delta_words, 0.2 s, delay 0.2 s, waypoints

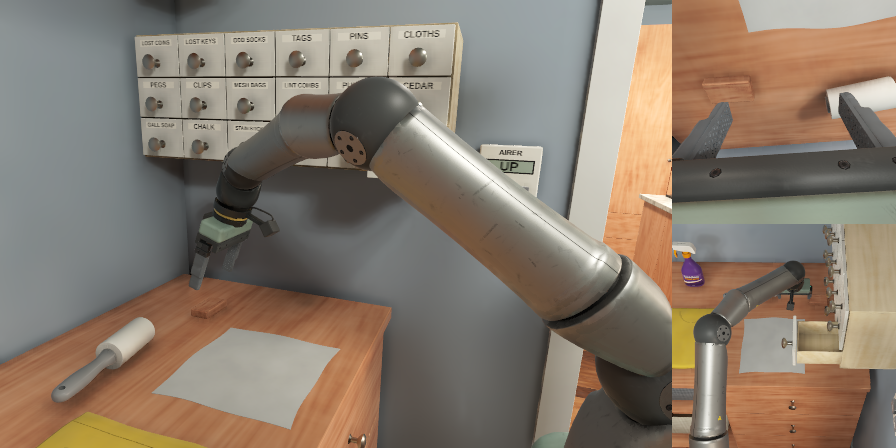R -232 297 801, -32 94 12, -33 0 -94, 97. Camera 433, 1 23 97, 100 -3 0

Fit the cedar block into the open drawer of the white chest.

R left 8 down 30 away 37 tipnear 1 tipright 1
